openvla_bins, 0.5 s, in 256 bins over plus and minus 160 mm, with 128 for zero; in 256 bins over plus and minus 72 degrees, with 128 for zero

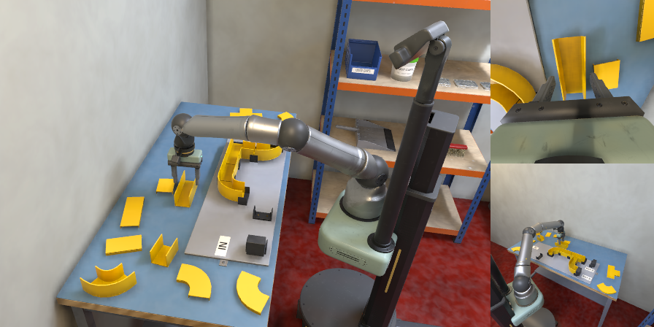R -208 59 1498, -3 82 57, -99 -9 8, 68. Base. Camera 980, 3 -82 -58

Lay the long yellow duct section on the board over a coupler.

127 147 142 129 129 128 107 128 128 128
